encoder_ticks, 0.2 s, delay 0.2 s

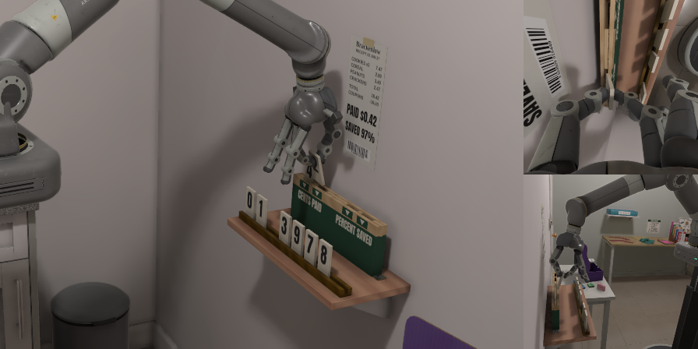R joints -19 54 -40 77 33 61 135, 779 -34 1100, 23 9 -97, -97 11 -22, 2, tips 0 -15 175, 30 95 176, 0 11 177, -30 103 173. Torso joints 938. Camera -416 -1457 1734, 56 75 -35, 82 -58 6
1837,2659,1598,2929,2422,2744,3584,2,0,-15,175,30,95,176,0,11,177,-30,103,173,938

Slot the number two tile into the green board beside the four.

1855,2693,1596,2863,2391,2807,3605,0,0,-7,173,30,95,176,0,2,174,-30,108,170,938
